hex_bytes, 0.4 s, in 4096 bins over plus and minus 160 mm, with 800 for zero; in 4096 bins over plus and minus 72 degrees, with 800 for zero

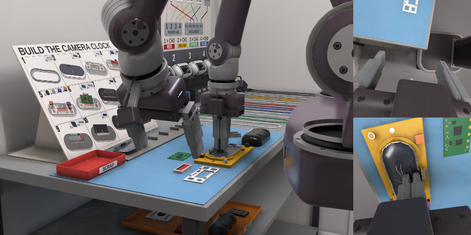R 107 279 1043, 0 100 0, -89 -1 45, 5. L -14 189 708, 22 87 45, 89 1 -45, 94. Base. Camera 1089, 0 20 98, 100 0 0

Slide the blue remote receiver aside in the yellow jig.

8087FE7BE8018007FBFFC800800800800800800007800800800
